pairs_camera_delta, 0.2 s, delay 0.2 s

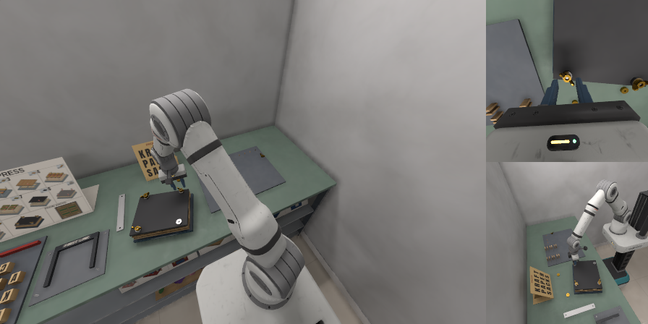R -318 120 806, 1 70 71, -93 27 -25, 34. Base. Camera 1644, 0 -70 -71

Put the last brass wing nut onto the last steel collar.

position x=+49 y=-39 z=+14 rotation rx=+0.1 ry=-2.8 rz=-2.8 grip=+3 | base forward=+0 left=+0 turn_left=+0.0
